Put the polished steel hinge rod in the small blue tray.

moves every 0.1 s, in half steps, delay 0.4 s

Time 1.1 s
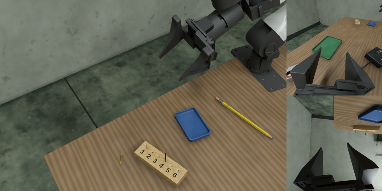C548 R511624381418538458554530422075 L583627228413534536544521587075

hold
R497500490499500494500
R491498478500500487494
R483498457499500474500
R475492433500500464489
R472492415499502459500
R472500405502502454487
R476512403506504449500
R479522403510506447488
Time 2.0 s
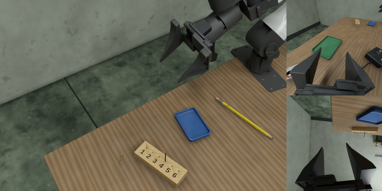C548 R510626378420543457557528423069 L583627228413534536544521587075

R479528399515508448500
R480538394516508449500
R484548402518508453500
R490556421518508461500
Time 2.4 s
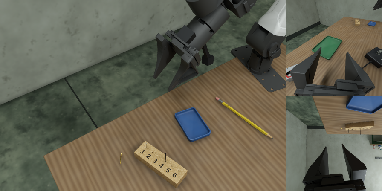C548 R504623363431556455564518425045 L583627228413534536544521587075

R493554447
R492544464509508482500
R491528478504508491500
R489516484
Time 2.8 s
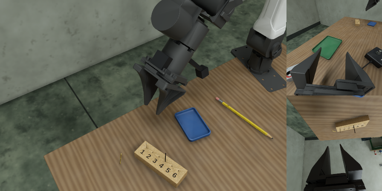C548 R498625345444571458567508426033 L583627228413534536544521587075

hold
hold
hold
R500524493501502498493
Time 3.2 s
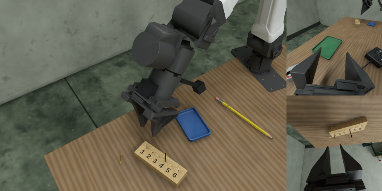C548 R497632338452579462566504425033 L583627228413534536544521587075

R505546494501502498491
R504564491502502497500
R503576490
R500574490
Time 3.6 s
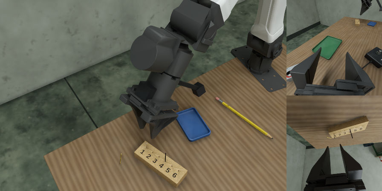C548 R496633337452579463565504424033 L583627228413534536544521587075

R493558490
R491540488
R492528491
R495522494
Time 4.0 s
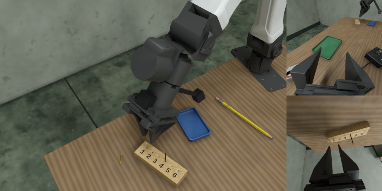C548 R497639336453581464565504424024 L583627228413534536544521587075

R498522496
hold
hold
hold
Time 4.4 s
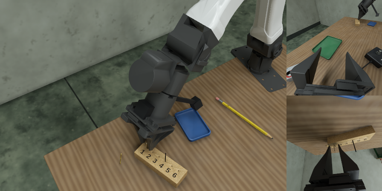C548 R496643335453580464565504424024 L583627228413534536544521587075

hold
R504522501501502498476
hold
hold
hold
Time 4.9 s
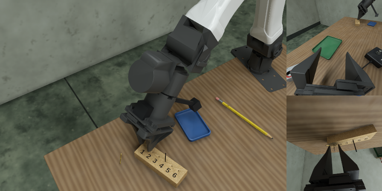C548 R495644335452580463565504424024 L583627228413534536544521587075

R506516502
R501496498500502500500
R498472496499502502500
R496460495
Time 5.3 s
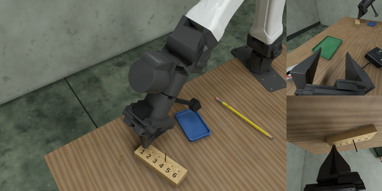C548 R495644335452579463565504424001 L583627228413534536544521587075

R496452495
R496440495498502503500
R498432496
R501424498
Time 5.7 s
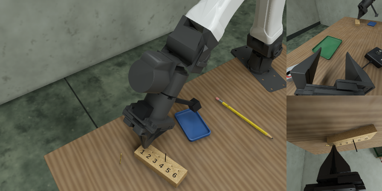C548 R495643335452579463565504424001 L583627228413534536544521587075

R501420498
R503426500
R504440501
R508456503
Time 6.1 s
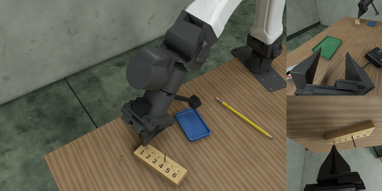C548 R495639334452580463565504424001 L583627228413534536544521587075

hold
hold
hold
hold
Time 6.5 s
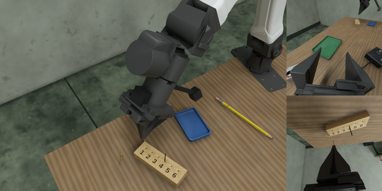C548 R494632334451579462565504424001 L583627228413534536544521587075

R516480512490512490500
R537488528481524475500
R563490546472540458500
R591494562463552446500
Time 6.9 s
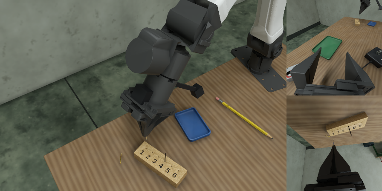C548 R495631335453580464565504424001 L583627228413534536544521587075

R606504569459560438500
R614512562453564436500
R612530551450564434500
R604546542450564434500
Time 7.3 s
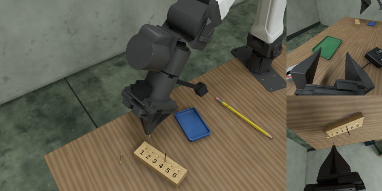C548 R497631337455581463560496420001 L583627228413534536544521587075

R585554530454556442500
R562550515461546455500
R538542499472530471500
R520532490479518484500
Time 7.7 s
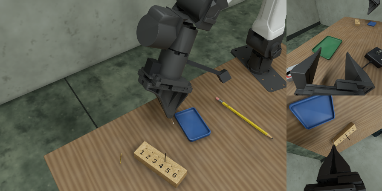C548 R513634350468585459526466410001 L583627228413534536544521587075

R504520485
R499516489488504499500
hold
R500512497
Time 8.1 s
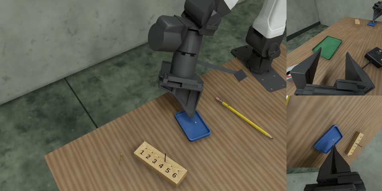C548 R524644356479587455497453412001 L583627228413534536544521587075

hold
hold
hold
hold
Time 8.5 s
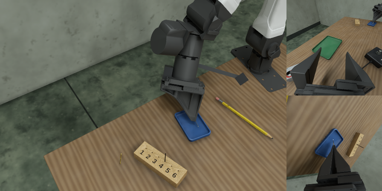C548 R524646354479584451494449414001 L583627228413534536544521587075

R506510499498502496514
hold
hold
hold
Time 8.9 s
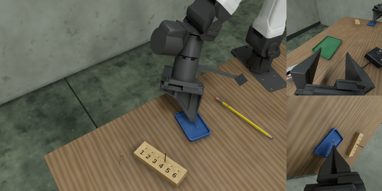C548 R524646354478584450494448415001 L583627228413534536544521587075

R502496501498500499504
R498474503499498502500
R498448509498498503500
R501420518
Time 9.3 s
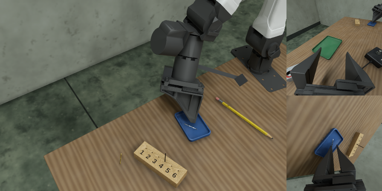C548 R524647354478584450494448415014 L583627228413534536544521587075

R502388527495498506523
R510370533496496505500
R524378538498496499534
R536400538
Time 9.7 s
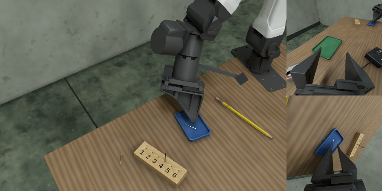C548 R525645355479584451493449414018 L583627228413534536544521587075

R540430533
R537462524503494490500
hold
hold
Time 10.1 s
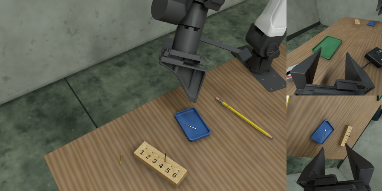C548 R522627359473581449496446416074 L583627228413534536544521587075

hold
R504486501
hold
hold
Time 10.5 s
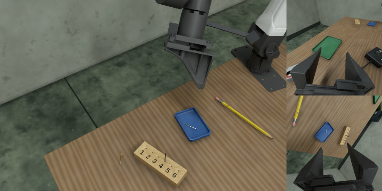C548 R526622362477583450495448415075 L583627228413534536544521587075

hold
hold
hold
hold
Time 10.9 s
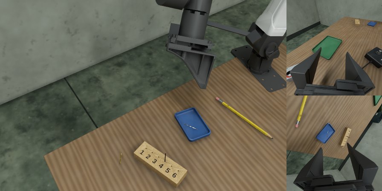C548 R527622363478584450494448415075 L583627228413534536544521587075

hold
hold
hold
hold
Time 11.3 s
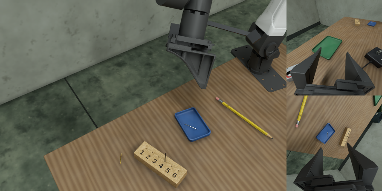C548 R527622363478584450495448415075 L583627228413534536544521587075

hold
hold
hold
hold
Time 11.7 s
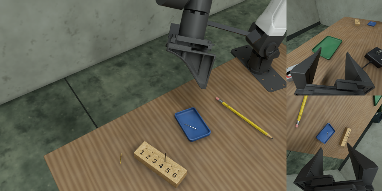C548 R527622363478584450495448415075 L583627228413534536544521587075

done
